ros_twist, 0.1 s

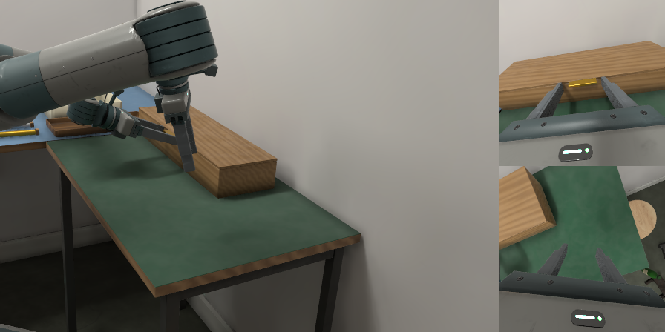R 512 -243 924, 26 0 -97, -49 -86 -13, 71. L 619 121 847, 93 -1 -37, -1 -100 0, 95. Base. Camera -30 -1290 1382, 52 77 -37, 84 -53 8

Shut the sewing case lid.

right_twist: {linear: {x: 0.001, y: -0.003, z: 0.001}, angular: {x: 0.00, y: 0.00, z: 0.00}}
right_gripper: {position: 0.075}
left_twist: {linear: {x: -0.014, y: 0.005, z: 0.002}, angular: {x: 0.00, y: 0.00, z: 0.00}}
left_gripper: {position: 0.098}
cmd_vel: {linear: {x: 0.000, y: 0.000}, angular: {z: 0.00}}
